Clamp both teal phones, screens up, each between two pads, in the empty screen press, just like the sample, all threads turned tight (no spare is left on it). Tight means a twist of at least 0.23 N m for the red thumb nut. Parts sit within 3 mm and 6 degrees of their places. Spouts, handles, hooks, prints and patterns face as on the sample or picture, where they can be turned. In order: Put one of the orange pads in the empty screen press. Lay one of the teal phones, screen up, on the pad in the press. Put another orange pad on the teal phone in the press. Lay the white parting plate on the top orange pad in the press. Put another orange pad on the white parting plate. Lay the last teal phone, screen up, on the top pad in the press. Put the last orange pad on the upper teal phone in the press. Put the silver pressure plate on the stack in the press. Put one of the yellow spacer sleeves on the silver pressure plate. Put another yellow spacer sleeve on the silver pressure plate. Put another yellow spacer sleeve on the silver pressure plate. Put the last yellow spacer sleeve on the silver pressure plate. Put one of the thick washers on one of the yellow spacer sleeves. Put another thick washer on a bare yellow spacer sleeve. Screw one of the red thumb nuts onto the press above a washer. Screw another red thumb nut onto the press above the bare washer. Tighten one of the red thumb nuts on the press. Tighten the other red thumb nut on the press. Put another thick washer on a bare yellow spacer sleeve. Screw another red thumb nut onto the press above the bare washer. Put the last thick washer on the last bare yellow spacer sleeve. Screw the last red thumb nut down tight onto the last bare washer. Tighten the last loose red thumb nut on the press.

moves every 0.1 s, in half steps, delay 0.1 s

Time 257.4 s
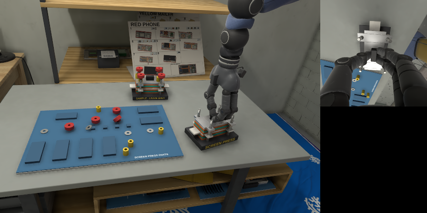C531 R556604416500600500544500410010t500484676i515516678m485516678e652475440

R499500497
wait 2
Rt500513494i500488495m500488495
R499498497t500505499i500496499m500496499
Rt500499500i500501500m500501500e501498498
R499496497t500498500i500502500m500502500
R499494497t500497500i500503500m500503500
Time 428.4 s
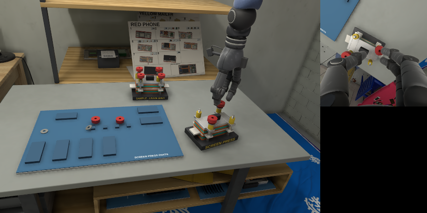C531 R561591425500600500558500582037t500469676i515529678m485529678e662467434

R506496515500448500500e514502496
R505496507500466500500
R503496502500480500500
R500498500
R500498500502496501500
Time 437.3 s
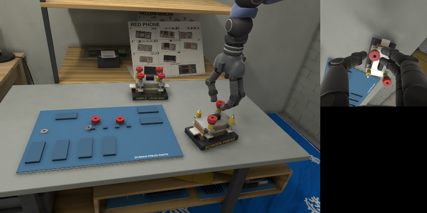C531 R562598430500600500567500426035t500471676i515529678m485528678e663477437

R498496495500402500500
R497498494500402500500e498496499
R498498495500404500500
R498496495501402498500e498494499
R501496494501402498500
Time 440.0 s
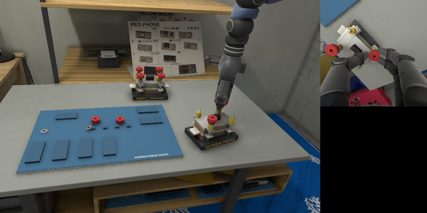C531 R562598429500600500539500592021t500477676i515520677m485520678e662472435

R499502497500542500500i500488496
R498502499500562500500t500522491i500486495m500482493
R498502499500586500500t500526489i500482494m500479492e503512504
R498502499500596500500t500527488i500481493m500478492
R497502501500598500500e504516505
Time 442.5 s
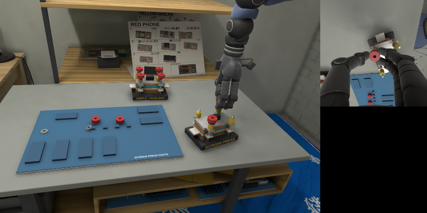C531 R563599430500600499502499400019t500479675i515520677m485520678e664478437

R503504499502538501500
R503504499501538498500e502504501
R501506498501538498500i500481492m500477490
R501504498503540499500
R501504498502540501500
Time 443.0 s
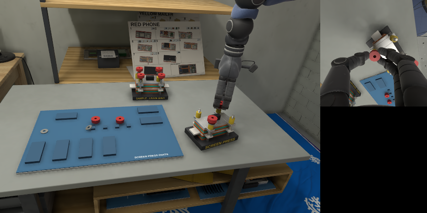C531 R563599430500600500469500405019t500478675i515520677m485520678e665479437

R501504498500538500500
R501504498500538500500e502504501
R501504498501538498500
R501504498501538498500
R501504498500540500500
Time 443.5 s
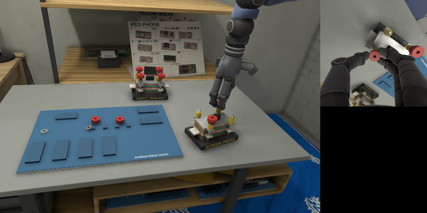C531 R563599430500600500439500421019t500478675i515520677m485520677e665480437

R501504498502540501500
R503504499502538501500
R501504498500538500500e503502499
R501504498500538500500
R501504498501538498500
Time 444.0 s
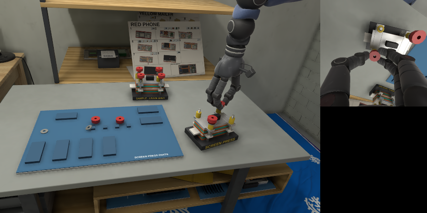C531 R563599430499600500415500447019t500479675i515520677m485520677e666481437

R501504498501540498500
R501504498500540500500
R501504498500538500500
R501504498500538500500
R501504498500540500500e500506500
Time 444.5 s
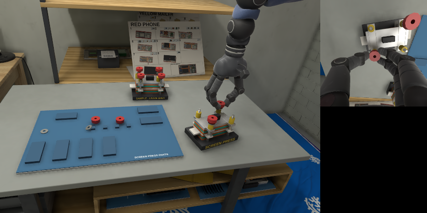C531 R563599429500600500402500478019t500479675i515520677m485520677e666482437

R501504498500540500500
R501504498500538500500
R501504498500538500500
R501504498501540498500
R501504498501540498500e499504502
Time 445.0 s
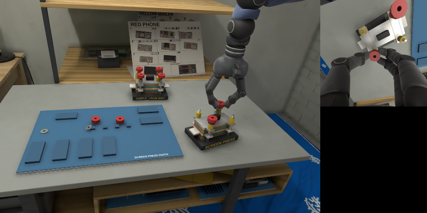C531 R563599429500600500401500513019t500478675i515520677m485520677e666482438

R501504498500540500500
R501504498500538500500
R501504498500538500500
R501504498500538500500e500504500
R501504498500540500500
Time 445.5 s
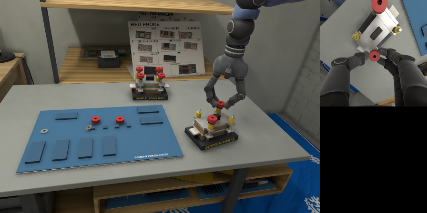C531 R563599429500600500411500546019t500478675i515520677m485520677e666483438

R501504498500538500500
R501504498500524500500
R501498498500492500500
Ri500484494m500476491
hold
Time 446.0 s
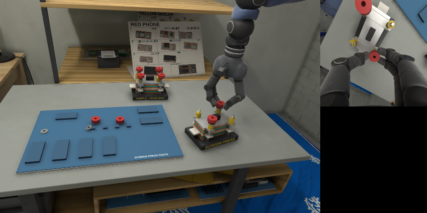C531 R563599429500600500422500562019t500478676i515518676m485521677e666483438

hold
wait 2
R501502498500502500500
R501504498500508500500
R503504499500512500500
R503504499500512500500
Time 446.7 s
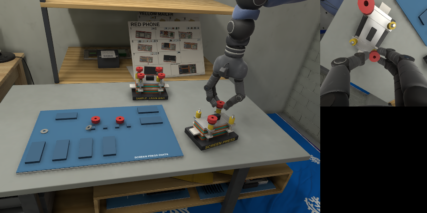C531 R563599429499600500421499562019t500479675i515518676m485521678e666483438

R501504498501512498500
R501504498499512497500
R501504498498512499500
hold
hold
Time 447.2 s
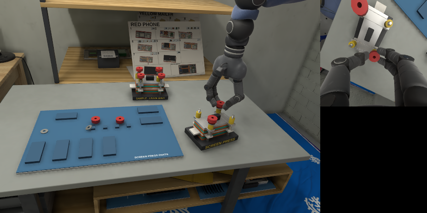C531 R562599429500600500428500570018t500479675i515517676m485521677e665484438

R503504499500502500500
R503506499500504500500e503502499
R503508499500508500500
R503508499498512499500
R503508499498512499500i500487495m500475490
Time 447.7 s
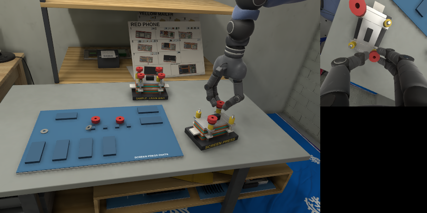C531 R562599429499600501431499572018t500479675i515517676m485521677e666483438

R503508499500510500500
R504506497500510500500
R504506497501508498500
R503506499499506497500
hold
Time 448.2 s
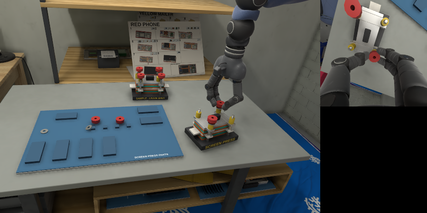C531 R562599429499600501437499578017t500479675i515517675m485521677e665484438

hold
R503506499500500500500
hold
hold
R503502499t500513495i500494498m500487496
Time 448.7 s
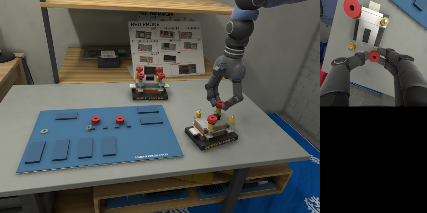C531 R562599429500600500438500578017t500479675i515517675m485521677e665484438

R503498499t500499500i500499500m500499500
R503496499500498500500t500499500i500501500m500501500
R504494497500494500500t500498500i500502500m500502500
R502494497500484500500t500497500i500503500m500504500
R502494497500466500500i500502500
R501496498501438498500i500501499e505496498
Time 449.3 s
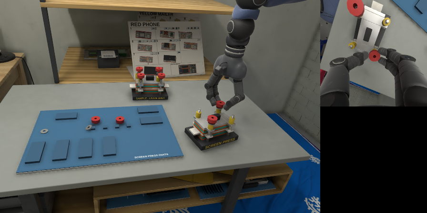C531 R563599429500600500431500573026t500475676i515521676m485525678e666484438

R501498498501416498500i500501499
R500498500501406498500e501494498
R500498500500404500500i500499499
R500496500500402500500e506496497
R501498498501402498500i500500501m500501500
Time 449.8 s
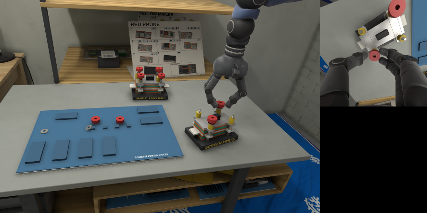C531 R563599429500600500400500504028t500474676i515523675m485526678e666482438

R500496500501402498500t500499500i500502501e503496499
R498498499501402498500i500502501m500501500
R497498501500402500500t500499500e501496498
R497498501500404500500t500499500i500502501
R497496501502404501500t500498501i500502501m500501500
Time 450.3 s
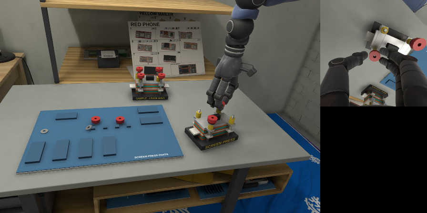C531 R563599430500600500434500425031t500473676i515525677m485527678e665480437

R497496498503404499500i500502501e500498500
R497496498501402498500i500502501
R497496498501402498500e498492499
R497498496500402500500
R497498496500404500500i500501500e501494498
